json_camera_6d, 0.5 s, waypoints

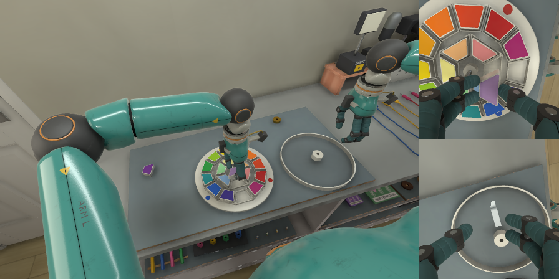R 413 -25 615, 9 68 73, 3 73 -68, 42, tips 0 -30 146, 12 29 147, -12 29 147. L 75 88 584, 8 67 74, 24 71 -67, 22, tips 0 19 145, 12 -19 146, -12 -19 146. Base. Camera 591, -9 -67 -73
{"right": {"position": [0.413, -0.025, 0.615], "rotation": [0.995, -0.085, -0.049, 0.029, 0.731, -0.682], "gripper": 0.042, "thumb": [0.000, -0.030, 0.146], "index": [0.012, 0.029, 0.147], "middle": [-0.012, 0.029, 0.147]}, "left": {"position": [0.075, 0.088, 0.584], "rotation": [0.968, -0.232, 0.099, 0.237, 0.706, -0.667], "gripper": 0.022, "thumb": [0.000, 0.019, 0.145], "index": [0.012, -0.019, 0.146], "middle": [-0.012, -0.019, 0.146]}, "base": [0.000, 0.000, 0.000]}

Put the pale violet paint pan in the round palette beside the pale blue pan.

{"right": {"position": [0.413, -0.025, 0.615], "rotation": [0.995, -0.084, -0.050, 0.027, 0.731, -0.681], "gripper": 0.042, "thumb": [0.000, -0.030, 0.146], "index": [0.012, 0.028, 0.147], "middle": [-0.012, 0.029, 0.147]}, "left": {"position": [0.084, 0.105, 0.595], "rotation": [0.966, -0.239, 0.101, 0.243, 0.701, -0.671], "gripper": 0.007, "thumb": [0.000, 0.012, 0.143], "index": [0.012, -0.014, 0.144], "middle": [-0.012, -0.013, 0.145]}, "base": [0.000, 0.000, 0.000]}
